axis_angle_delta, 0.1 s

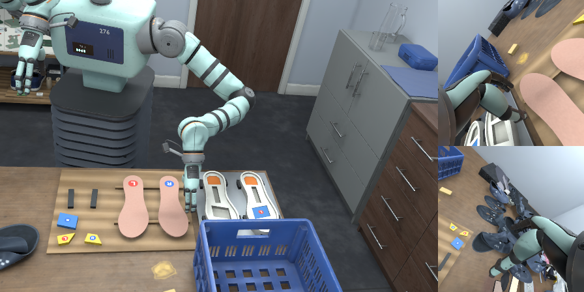R 496 -15 411, 0 0 -100, 100 0 0, 81, tips 13 -10 103, 18 89 104, 3 90 105. L 460 390 81, 0 1 -100, -96 -29 -1, 55, tips 12 -6 104, 18 -73 106, 3 -73 105. Base. Camera 1394 431 961, -81 2 -58, -9 98 16

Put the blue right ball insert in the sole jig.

right rotation: 0.18 0.97 0.15 0.1
left position: 1.5 -5.3 0.0; rotation: -0.18 0.04 -0.98 3.4; gripper: 5.5; thumb: 0.0 0.0 0.0; index: 0.0 0.0 0.0; middle: 0.0 0.0 0.0
